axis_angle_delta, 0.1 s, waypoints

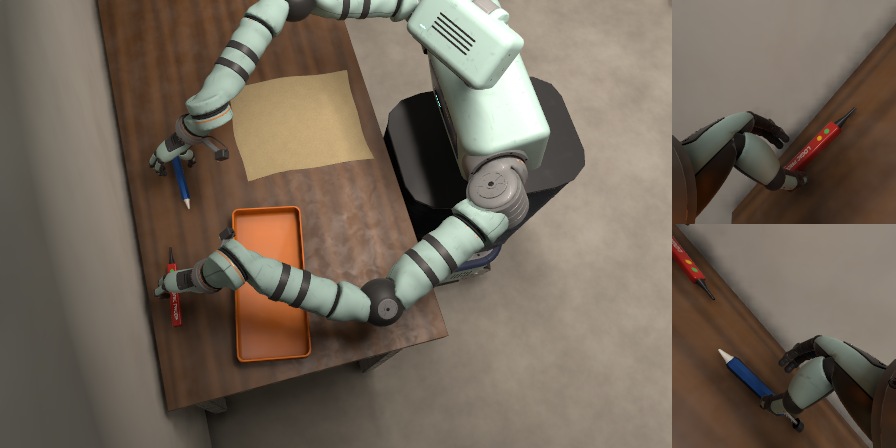R 734 -31 58, -1 0 -100, 100 10 -1, 45, tips 13 11 105, 18 68 105, 3 68 106. L 762 242 63, 9 -1 -100, -99 6 -9, 46, tips 13 -10 104, 18 -69 105, 4 -69 106. Base. Camera 633 564 1234, -17 -31 -93, -97 23 9

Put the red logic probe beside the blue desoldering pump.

right position: 0.7 0.0 -0.9; rotation: -0.34 -0.57 -0.75 0.8; gripper: 4.5; thumb: 0.0 0.0 0.0; middle: 0.0 -0.1 -0.1
left position: 1.4 0.0 -1.4; rotation: -0.11 -0.99 0.01 0.7; gripper: 4.5; thumb: 0.0 0.0 0.0
base: 0.0 0.1 0.0
